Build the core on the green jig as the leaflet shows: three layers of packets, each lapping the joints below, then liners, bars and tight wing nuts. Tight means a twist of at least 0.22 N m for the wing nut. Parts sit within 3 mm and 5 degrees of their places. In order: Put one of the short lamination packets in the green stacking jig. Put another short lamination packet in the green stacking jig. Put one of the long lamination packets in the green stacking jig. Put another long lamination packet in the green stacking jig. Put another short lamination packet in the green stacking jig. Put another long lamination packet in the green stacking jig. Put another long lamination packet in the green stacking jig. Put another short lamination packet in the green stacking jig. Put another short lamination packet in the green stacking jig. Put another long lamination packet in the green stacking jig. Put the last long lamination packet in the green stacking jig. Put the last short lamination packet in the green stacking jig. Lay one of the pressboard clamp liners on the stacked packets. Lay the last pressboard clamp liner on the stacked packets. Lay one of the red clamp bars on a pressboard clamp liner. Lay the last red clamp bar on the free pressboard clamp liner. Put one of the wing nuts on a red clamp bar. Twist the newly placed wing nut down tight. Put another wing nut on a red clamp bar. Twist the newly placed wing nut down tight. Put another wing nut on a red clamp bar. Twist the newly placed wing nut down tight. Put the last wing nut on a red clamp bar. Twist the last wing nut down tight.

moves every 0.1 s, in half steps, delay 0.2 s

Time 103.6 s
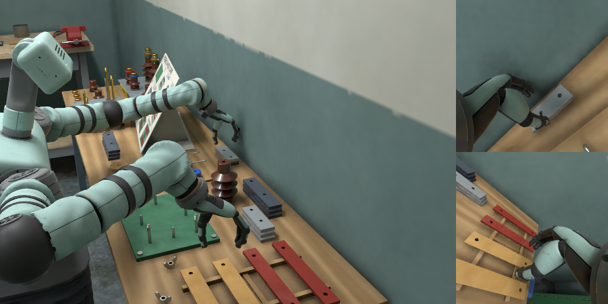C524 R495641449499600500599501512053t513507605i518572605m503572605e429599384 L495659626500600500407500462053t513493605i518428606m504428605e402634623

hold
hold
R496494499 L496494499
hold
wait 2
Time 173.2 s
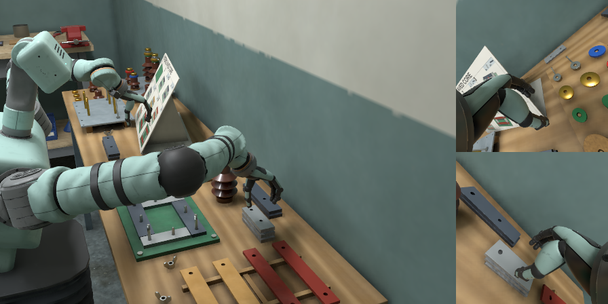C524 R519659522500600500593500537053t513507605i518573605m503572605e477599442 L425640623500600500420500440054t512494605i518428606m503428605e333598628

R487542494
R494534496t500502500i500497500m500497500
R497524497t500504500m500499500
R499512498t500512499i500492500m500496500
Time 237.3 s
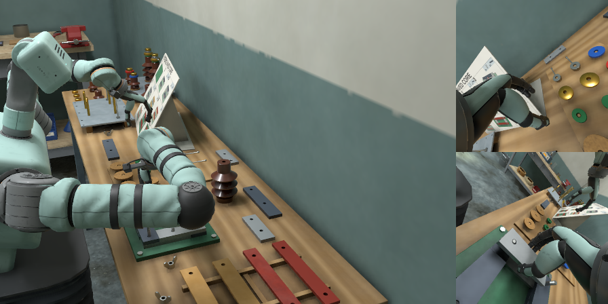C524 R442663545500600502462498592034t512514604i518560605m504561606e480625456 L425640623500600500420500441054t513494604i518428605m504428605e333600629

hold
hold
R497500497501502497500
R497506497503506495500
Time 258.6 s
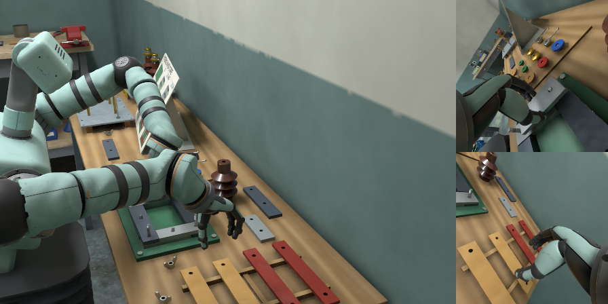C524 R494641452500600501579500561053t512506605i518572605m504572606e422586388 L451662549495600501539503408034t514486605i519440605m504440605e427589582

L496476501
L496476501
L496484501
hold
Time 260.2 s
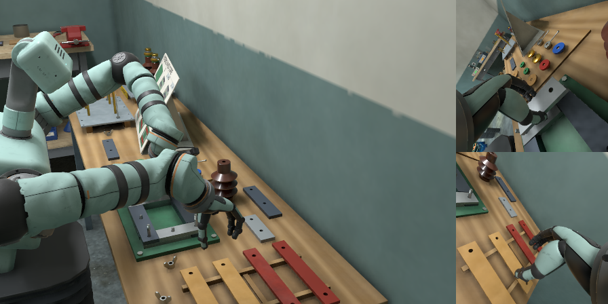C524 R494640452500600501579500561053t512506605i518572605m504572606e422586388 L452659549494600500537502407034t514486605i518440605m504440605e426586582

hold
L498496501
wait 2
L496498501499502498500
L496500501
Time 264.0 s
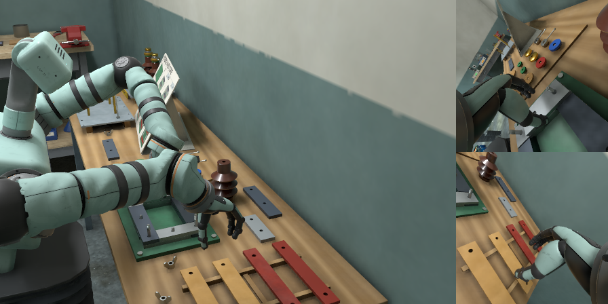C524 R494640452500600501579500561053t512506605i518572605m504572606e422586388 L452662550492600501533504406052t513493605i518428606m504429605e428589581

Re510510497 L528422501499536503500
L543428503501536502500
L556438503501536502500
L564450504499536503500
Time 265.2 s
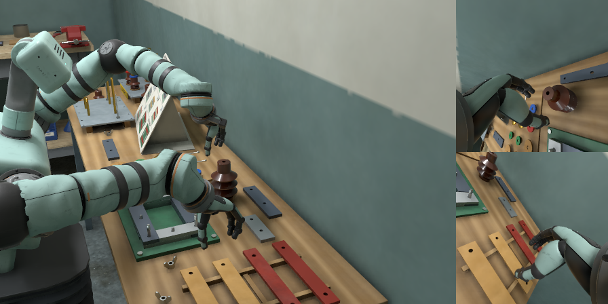C524 R494640452500600501579500561053t512506605i518572605m504572606e422587387 L491634551488599508454501411053t513493605i517428605m504428605e423575570

L577526504500536500500
L570538502500538500500
L564548502499538498500
L552560504501536497500
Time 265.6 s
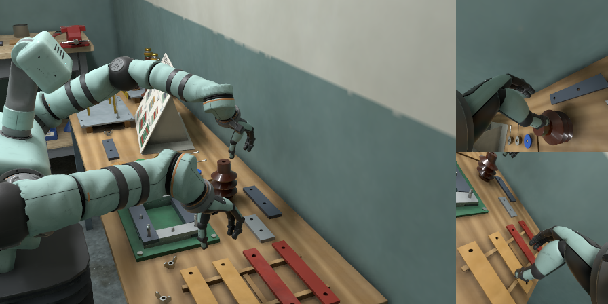C524 R494640452500600501579500561053t512506605i518572605m504572606e422587387 L509638552489599511431500428053t513493605i517428605m504428605e429586565

L539572502502536499500
L525574500500534500500
L513566500499530498500
L503554501499522498500
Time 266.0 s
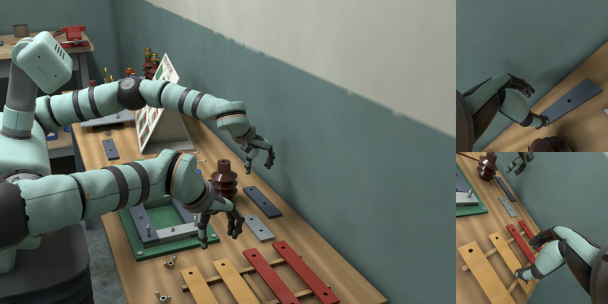C524 R494640452500600501579500561053t512506605i518572605m504572606e422587387 L520652553491598515414500449053t513493605i517428605m504428605e434599564

L498540501500512500500
L496524501500506500500
hold
hold
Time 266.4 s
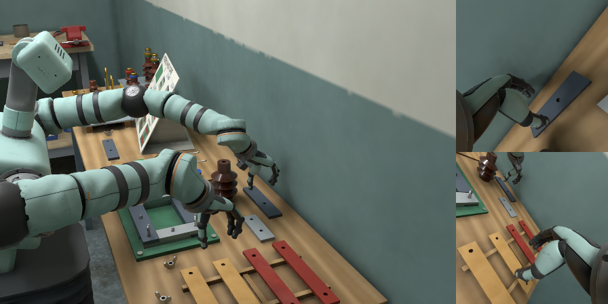C524 R494640452500600501579500561053t512506605i518572605m504572606e422587387 L521663553493598517407500462053t513493605i517428605m504428605e435605567

hold
L496522499499500498500
L497546497499502496500
L497546497499502496500
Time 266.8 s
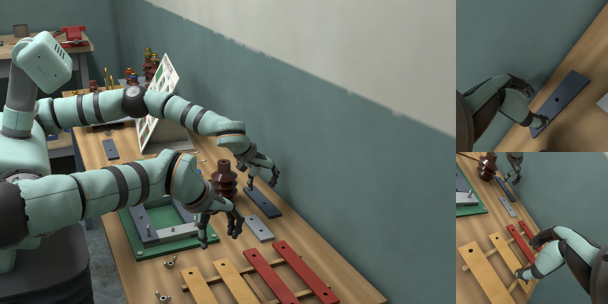C524 R494640452500600501579500561053t512506605i518572605m504572606e422587387 L522664553494598517407501462053t513493605i517428605m504428605e435606568

L497534499t500498500i500502500m500503500
L496520501t500497500m500501500
L494510502t500488499i500507500m500504500
Lt500499500i500501500m500501500
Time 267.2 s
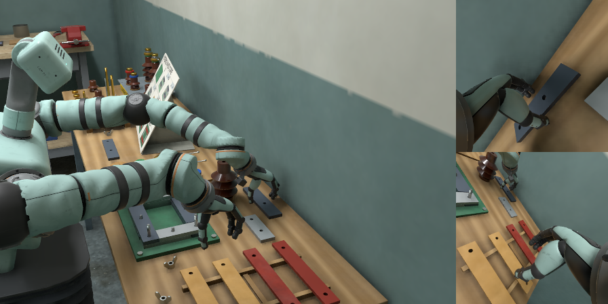C524 R494640452500600501579500561053t512506605i518572605m504572606e422587387 L522674552496599516407502463052t513493605i517428605m504429605e436611568

L496502501t500489499i500507499m500505499
Lt500499500i500502500m500503500
Lt500496500i500505500m500505500
Lt501496500i501500500m500504500
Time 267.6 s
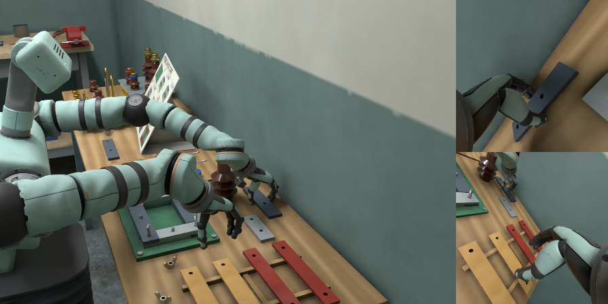C524 R494640452500600501579500561053t512506605i518572605m504572606e422587387 L521675552496599516407502463043t512488604i517434605m504432605e436612568

Lm500505500
Lt501495500m499500500
Lm500499500
hold
Lt501494500
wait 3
Lt501494500i499500500
hold
Lt501495499i499503500m500502500
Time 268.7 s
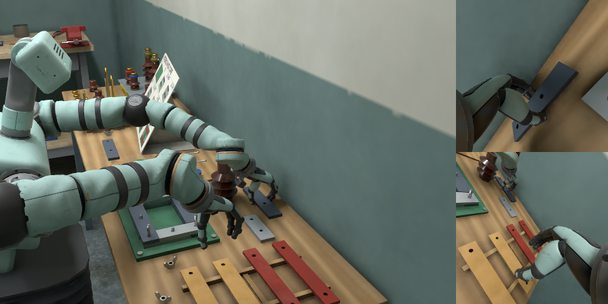C524 R494640452500600501579500561053t512506605i518572605m504572606e422587387 L521675552495599516407501463040t512486605i518434605m504434605e436612568

Lt502485497i500509499m500505499
Lt503475493i500516497m500508498
Lt503473492i500517496m500509497
Lt503473492i500517496m500510498
Li499517496
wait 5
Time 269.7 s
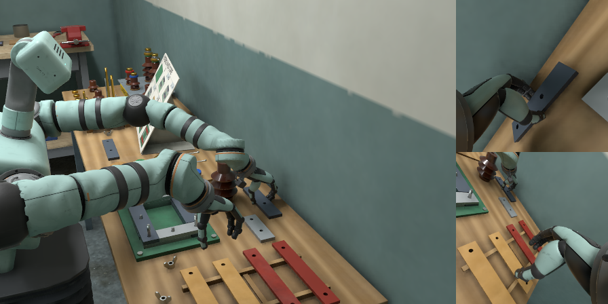C524 R494640452500600501579500561053t512506605i518572605m504572606e422587387 L522675552495599516407502463034t512483604i517437605m504437605e436612568

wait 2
Le501520502
Le501532508
Le501536510
Le501536508
Le499536504
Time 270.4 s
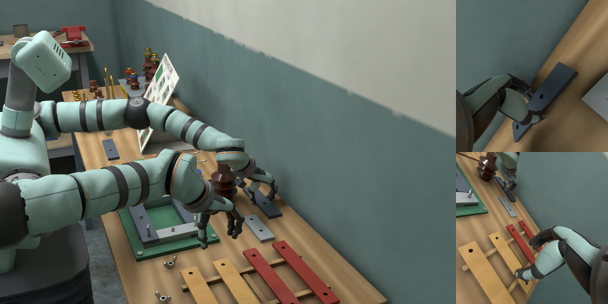C524 R494640452500600501579500561053t512506605i518572605m504572606e422587387 L522675552495599516407502463034t512483604i517437605m504437605e436615569

L497500503
R498498501
hold
hold
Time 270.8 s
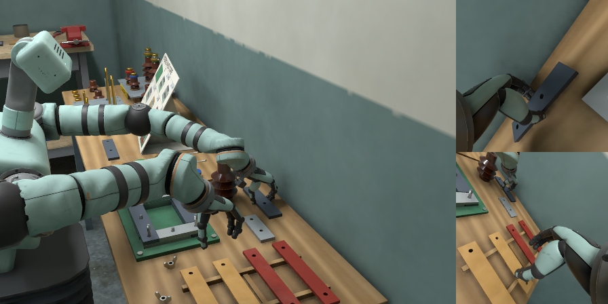C524 R494640452500600501579500561053t512506605i518572605m504572606e422587387 L522675552495599516407502463034t512483604i517437605m504437605e436620571

L497496503
L497474503
L494446502t503476493i500515497m500508497
L487414498t502474492i500516496m500509497
L477392495t502473491i500517496
L465388490
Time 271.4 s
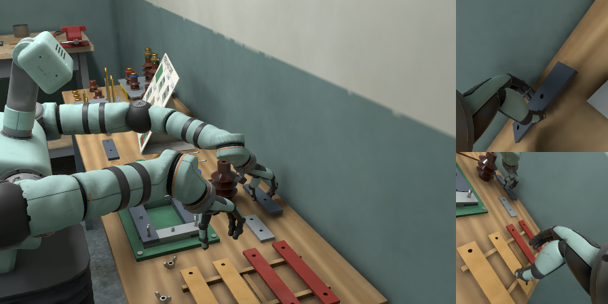C524 R495641452500600501579500561053t512506605i518572605m504572606e422587387 L522670553495599516407502463034t513483604i517437605m504437605e435617573

L451396486
L437410481
L423424477
L411440472
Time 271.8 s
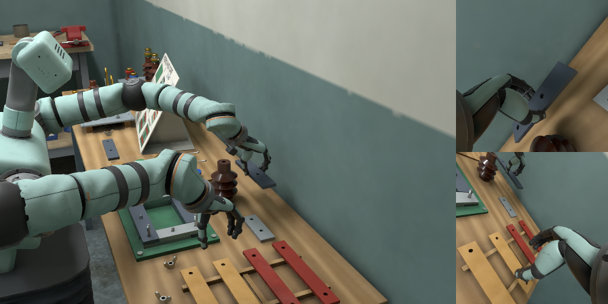C524 R494640452500600501579500561053t512506605i518572605m504572606e422587387 L515649550496599516407503463034t513483604i517437605m503437605e433601578

L403452468
L399466468
L397478468
L396486466
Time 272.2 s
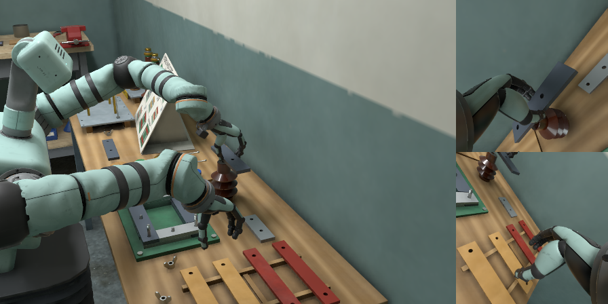C524 R494641452500600501579500561053t512506605i518572605m504572606e422587387 L497636544497599516407503464034t513483604i517437605m503436605e426588585

L396492466t501474492
L396500466e490486503
L396506466
L398514466
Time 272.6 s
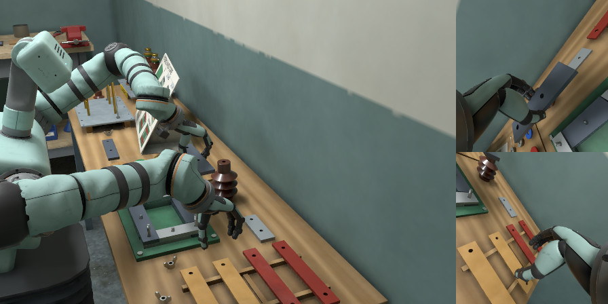C524 R494641452500600501579500561053t512506605i518572605m504572606e422587387 L474634537497599516407503464034t513483604i517437605m503436605e421580588

L401522467
L408538469
L419554472
L441562481498500501500e531538473
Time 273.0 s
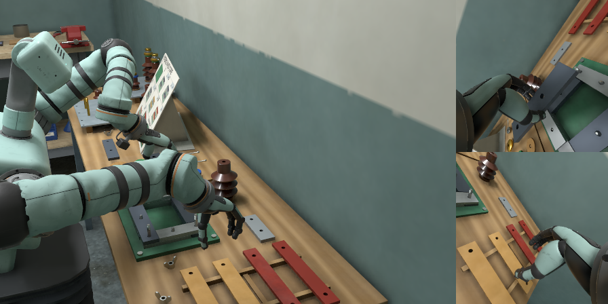C524 R494640452500600501579500561053t512506605i518572605m504572606e422587387 L453639529497599516407503463034t512483604i517437605m503436605e420578585

L465562490
L484548497
L493530498
L496514499
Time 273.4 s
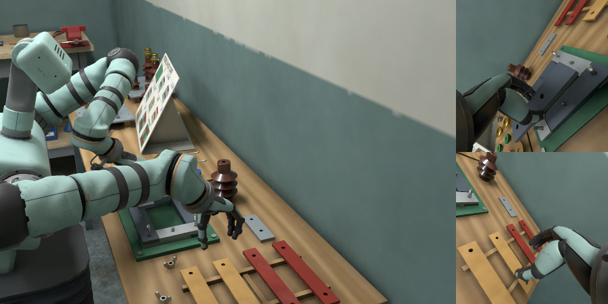C524 R494641452500600501579500561053t512506605i518572605m504572606e422588387 L440653525497599516407503463034t512483604i517437605m503436605e426584579

L496500499
hold
hold
L500494500499500503500
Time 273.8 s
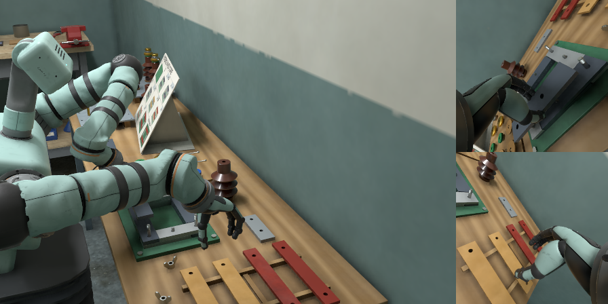C524 R494640452500600501579500561053t512506605i518572605m504572606e422588387 L439658525496599516407502463034t512483604i517437605m503436605e428587577

L500494500497500503500
L498496501
L498498501
L498502501
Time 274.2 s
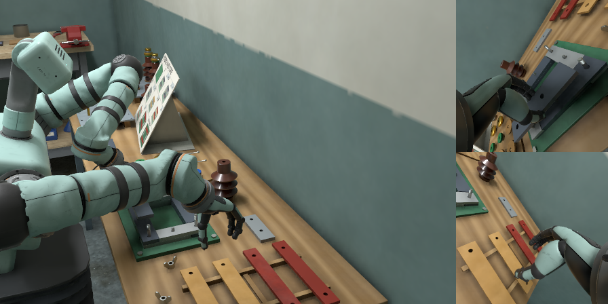C524 R494641452500600501579500561053t512506605i518572605m504572606e422588387 L440658525495599515407501463034t512483604i517437605m503436605e428587578

L496504501t500474492
L496508501
L498510501
L498508501
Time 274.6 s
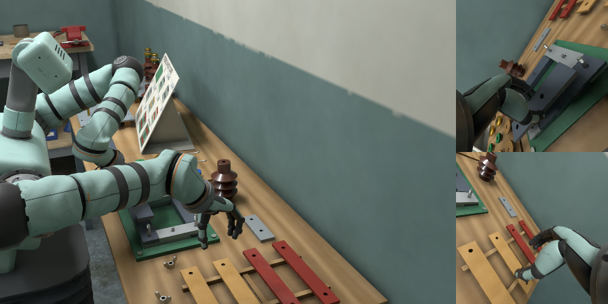C524 R494641452500600501579500561053t512506605i518572605m504572606e422588387 L440659525495599514407500463034t512483604i517437605m503436605e428588578

L496504501
L496504501
L498502501
L498498501
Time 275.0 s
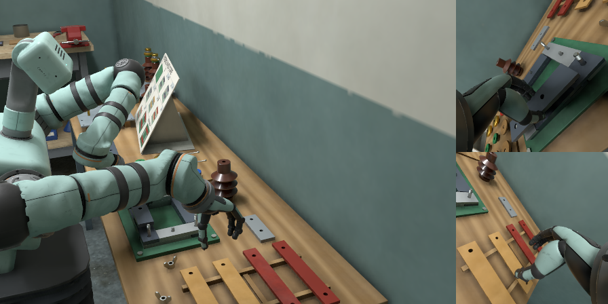C524 R494641452500600501579500561053t512506605i518572605m504572606e422588387 L440662525495599514407500463034t511483604i517437605m503436605e429590578

hold
hold
L496492501
L496490499
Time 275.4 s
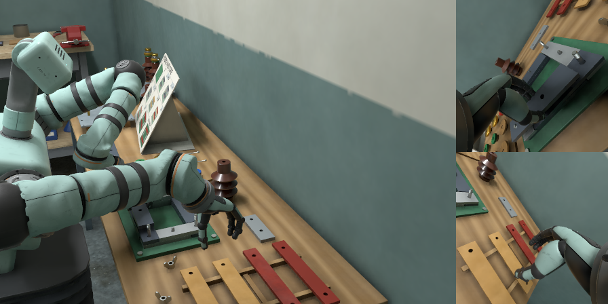C524 R494641452500600501579500561053t512506605i518572605m504572606e422588387 L440663525495599514407500463034t511483604i517437605m503436605e429591577

L496490499
L496492499t503474492
L496494499
L496496499
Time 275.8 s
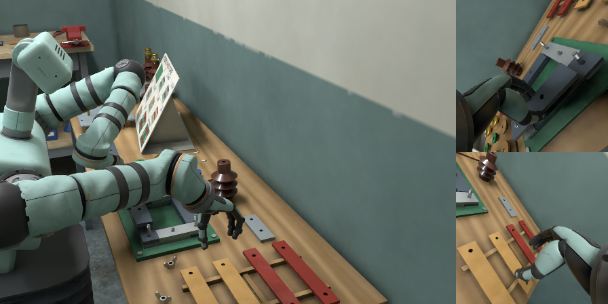C524 R494641452500600501579500561053t512506605i518572605m504572606e422588387 L439662524495599514407500463034t510483604i517437605m503436605e429590577

L498496501
L501496502
L501498502
L499498503
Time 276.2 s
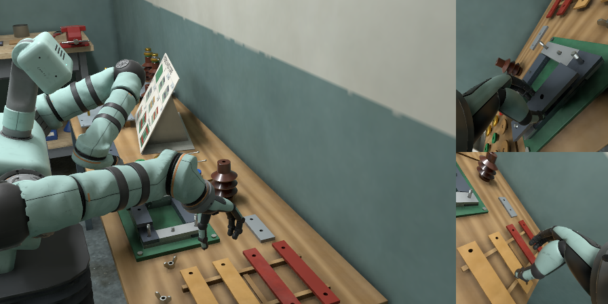C524 R494641452500600501579500561053t512506605i518572605m504572606e422588387 L439663524495599514407500464034t511483604i517437605m503436605e429590577

hold
hold
L496500501499498498500
L496504501499498496500
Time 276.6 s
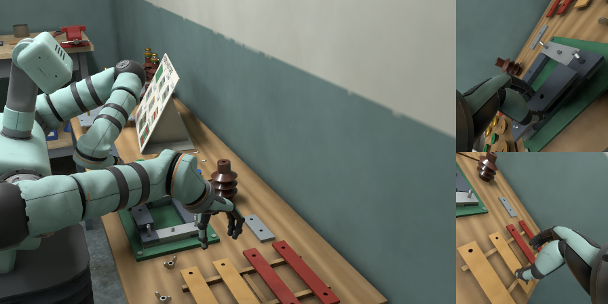C524 R494641452500600501579500561053t512506605i518572605m504572606e422588387 L440663525495599514407500463034t511483604i517437605m503436605e430591577

L496506501e501502497
L498506501e501500496
L498506501e501500496
L496504501e502506499
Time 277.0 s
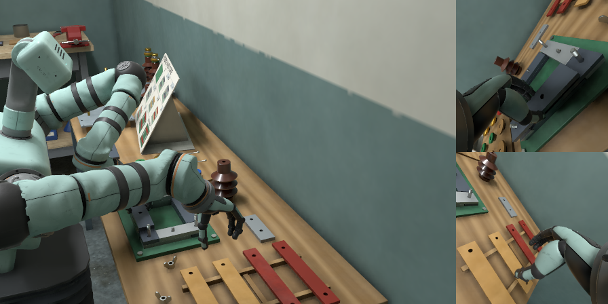C524 R494640452500600501579500561053t512506605i518572605m504572606e422587387 L440665525496599514407502463034t511483604i518437605m503436605e430591576

Le501502502
L498496501
hold
hold
